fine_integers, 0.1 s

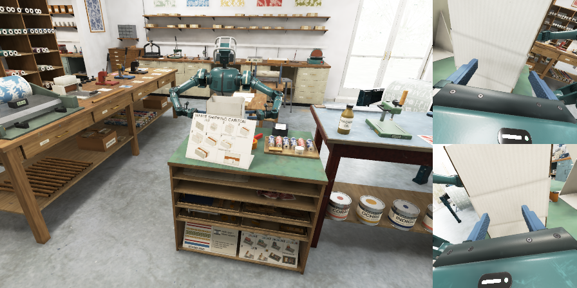R 543 -77 148, 2 100 -2, 100 -2 -1, 70. L 505 269 154, 20 -98 -4, -98 -20 2, 110. Base. Camera 2348 365 786, -88 -17 -44, -19 98 1
54273,-7712,14847,-12380,-12095,-12079,6962,50521,26863,15447,13956,-11103,13201,11000,0,0,0

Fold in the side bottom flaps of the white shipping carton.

54294,-8798,16551,-12895,-12657,-11743,6962,51018,28159,18213,16251,-10363,12689,11000,3,-10,0
